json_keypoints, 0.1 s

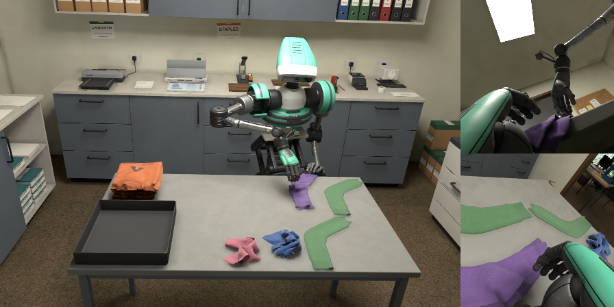R 541 -174 88, -1 10 -99, 98 20 1, 52, tips 15 14 125, 21 80 126, 4 81 126, -13 81 122, -28 83 110. L 408 -13 -7, 74 -67 -10, -7 7 -100, 61, tips 15 -10 124, 21 -86 125, 4 -87 125, -13 -84 121, -26 -83 111. Base. Camera 2064 -936 1012, -86 25 -44, 26 96 3
{"right": {"points": [542.4, -186.5, 207.7, 505.4, -181.5, 88.1, 575.8, -167.0, 88.6], "thumb": [15.0, 13.6, 124.7], "index": [20.9, 80.1, 125.6], "middle": [4.3, 80.8, 125.6], "ring": [-12.7, 80.7, 122.1], "little": [-27.7, 83.1, 109.5]}, "left": {"points": [319.9, 67.7, 4.9, 405.6, -9.8, -46.9, 411.1, -15.3, 33.8], "thumb": [15.1, -10.2, 124.4], "index": [21.3, -85.7, 125.4], "middle": [4.3, -87.0, 124.8], "ring": [-12.9, -84.0, 121.5], "little": [-26.5, -82.6, 110.9]}, "base": [0.0, 0.0, 0.000]}

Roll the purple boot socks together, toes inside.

{"right": {"points": [542.3, -186.4, 207.5, 505.2, -181.4, 87.9, 575.7, -166.9, 88.4], "thumb": [15.0, 13.2, 124.7], "index": [21.0, 80.6, 125.7], "middle": [4.3, 80.7, 125.7], "ring": [-12.7, 80.5, 122.0], "little": [-27.7, 83.7, 109.4]}, "left": {"points": [315.2, 71.4, 12.7, 401.1, -6.4, -35.6, 406.2, -11.4, 37.8], "thumb": [15.1, -14.2, 124.4], "index": [21.3, -80.7, 125.4], "middle": [4.3, -82.0, 124.8], "ring": [-12.9, -80.0, 121.5], "little": [-27.5, -83.6, 108.9]}, "base": [-0.1, -0.1, 0.000]}
